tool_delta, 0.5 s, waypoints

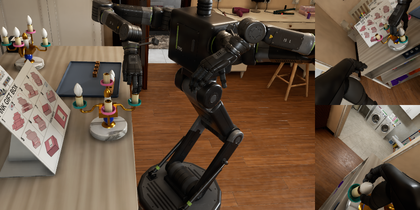R -60 591 1083, -4 100 -1, 20 0 -98, 24, tips 14 27 124, 24 66 125, 6 66 125, -10 41 57, -22 41 51. L 197 469 899, 0 100 0, 97 1 23, 96, tips 15 12 123, 21 -106 124, 4 -106 125, -13 -107 122, -28 -104 102. Base. Camera 1652, 3 52 85, 100 -5 0

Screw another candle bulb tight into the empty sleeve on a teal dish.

R501501500500500560485t503521494i498489497m500492497r500500500l500500500 L500500500500500500500 B500500500
